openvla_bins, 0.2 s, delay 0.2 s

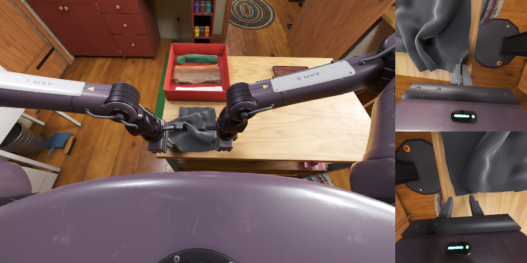R 91 52 606, -6 40 91, 0 -92 40, 39. L -115 54 581, 20 38 90, 0 92 -39, 3. Base. Head 0 63. Camera 602, 1 -46 -89

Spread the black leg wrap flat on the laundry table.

127 131 134 128 128 128 90 128 128 128 128 128 128 8 128 128 128 128 128
